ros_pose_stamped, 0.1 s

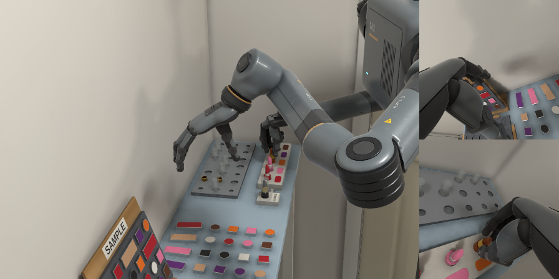R 302 -395 50, 0 1 -100, 40 -91 -1, 17, tips 16 30 124, 25 63 125, 6 63 125, -13 40 66. L 514 75 274, 0 0 -100, -100 0 0, 96, tips 17 13 122, 29 -106 123, 6 -107 125, -18 -107 121. Base. Camera 552 1168 821, -4 -91 -42, -100 6 -4
right_pose: {position: {x: 0.3020, y: -0.3953, z: 0.0502}, orientation: {x: -0.978, y: -0.206, z: 0.000, w: 0.003}}
right_gripper: {position: 0.0168}
right_thumb: {thumb_x: 0.0165, thumb_y: 0.0300, thumb_z: 0.1239}
right_index: {index_x: 0.0250, index_y: 0.0633, index_z: 0.1248}
right_middle: {middle_x: 0.0056, middle_y: 0.0632, middle_z: 0.1248}
right_ring: {ring_x: -0.0131, ring_y: 0.0404, ring_z: 0.0662}
left_pose: {position: {x: 0.5139, y: 0.0753, z: 0.2735}, orientation: {x: 0.707, y: -0.707, z: 0.000, w: 0.000}}
left_gripper: {position: 0.0960}
left_thumb: {thumb_x: 0.0169, thumb_y: 0.0126, thumb_z: 0.1220}
left_index: {index_x: 0.0291, index_y: -0.1060, index_z: 0.1235}
left_middle: {middle_x: 0.0056, middle_y: -0.1069, middle_z: 0.1246}
left_ring: {ring_x: -0.0180, ring_y: -0.1070, ring_z: 0.1210}
base: {forward: 0.0000, left: 0.0000, turn_left: 0.000}

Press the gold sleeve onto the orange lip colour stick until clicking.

right_pose: {position: {x: 0.3021, y: -0.3952, z: 0.0501}, orientation: {x: -0.978, y: -0.207, z: 0.000, w: 0.003}}
right_gripper: {position: 0.0054}
right_thumb: {thumb_x: 0.0165, thumb_y: 0.0363, thumb_z: 0.1239}
right_index: {index_x: 0.0239, index_y: 0.0574, index_z: 0.1248}
right_middle: {middle_x: 0.0056, middle_y: 0.0573, middle_z: 0.1248}
right_ring: {ring_x: -0.0133, ring_y: 0.0402, ring_z: 0.0667}
left_pose: {position: {x: 0.5138, y: 0.0755, z: 0.2736}, orientation: {x: 0.707, y: -0.707, z: 0.000, w: 0.000}}
